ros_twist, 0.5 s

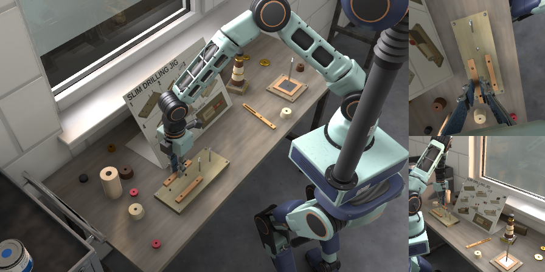R 270 469 88, 0 0 -100, -94 -35 0, 15. Base. Camera -482 812 1135, 59 -35 -73, -51 -86 0

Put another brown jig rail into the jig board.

twist: {linear: {x: -0.001, y: 0.001, z: -0.049}, angular: {x: -0.01, y: 0.00, z: 0.01}}
gripper: {position: 0.009}
cmd_vel: {linear: {x: 0.000, y: 0.000}, angular: {z: 0.000}}
